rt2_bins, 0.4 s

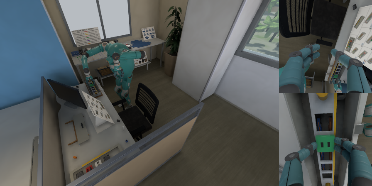R 488 -84 803, 1 -1 -100, -97 26 -1, 42, tips 0 -30 145, 12 29 146, -12 29 146. L 371 484 1117, 1 1 -100, 100 -9 0, 28, tips 0 23 145, 12 -23 147, -12 -23 147. Base. Camera 979 1378 1815, -54 -53 -66, -68 73 -3

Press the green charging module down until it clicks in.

0 127 129 118 128 128 128 201 128 128 128 128 128 128 128 128 128 128 128 128 128 128 128 197 128 128 128 128 128 128 128 128 128 128 128 128
